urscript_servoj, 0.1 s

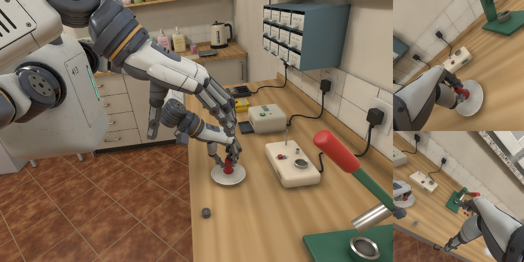R joints 23 101 6 121 -85 78 -147, 375 -315 314, 0 0 -100, 100 0 0, 96, tips 15 -12 123, 21 106 124, 4 106 125, -13 107 122, -28 104 102. L joints 69 4 -95 93 22 -88 94, 460 -87 54, 16 0 -99, -99 0 -16, 15, tips 14 -31 124, 21 -60 126, 4 -61 125, -12 -55 122, -28 -56 109. Torso joints 640. Camera 389 -642 493, -1 87 -50, 99 -6 -12
servoj([0.3932, 1.7586, 0.1130, 2.1130, -1.4867, 1.3552, -2.5743]) # right
rq_move(0) # right
set_thumb([0.015, -0.012, 0.123]) # right
set_index([0.021, 0.106, 0.124]) # right
set_middle([0.004, 0.106, 0.125]) # right
set_ring([-0.013, 0.107, 0.122]) # right
set_little([-0.028, 0.104, 0.102]) # right
servoj([1.1968, 0.0748, -1.6560, 1.6289, 0.3817, -1.5295, 1.6435]) # left
rq_move(216) # left
set_thumb([0.014, -0.031, 0.124]) # left
set_index([0.021, -0.060, 0.126]) # left
set_middle([0.004, -0.061, 0.125]) # left
set_ring([-0.012, -0.055, 0.122]) # left
set_little([-0.028, -0.056, 0.109]) # left
set_torso([0.640])

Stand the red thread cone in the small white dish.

servoj([1.1685, 0.0709, -1.6738, 1.6052, 0.3523, -1.5060, 1.6547]) # left
rq_move(254) # left
set_thumb([0.016, -0.043, 0.121]) # left
set_index([0.020, -0.052, 0.124]) # left
set_middle([0.004, -0.059, 0.124]) # left
set_little([-0.028, -0.057, 0.109]) # left
